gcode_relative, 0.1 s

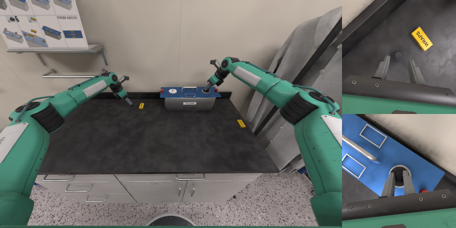R 850 -248 148, 36 33 -87, 70 -71 2, 19. L 827 312 51, 23 -26 -94, -77 -64 -1, 42. Base. Head 0 41. Camera 139 1 537, 75 0 -66, 0 -100 0

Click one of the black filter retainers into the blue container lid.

T1 G91 G1 X0.1 Y0.0 Z1.9 A0.0 B0.0 C0.0 S0.1
